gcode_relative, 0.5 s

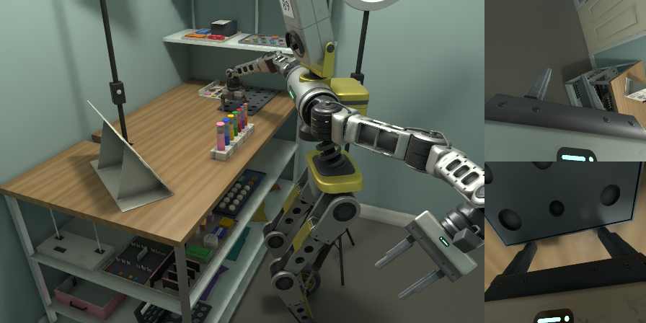R 279 -711 817, 0 0 -100, -87 49 0, 110. L 63 757 1089, 71 4 -70, 45 -80 41, 50. Base. Camera 360 1239 1606, -6 -87 -49, -100 7 0

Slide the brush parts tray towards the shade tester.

T1 G91 G1 X-6.0 Y-12.5 Z0.1 A0.0 B0.0 C0.0 S110.0
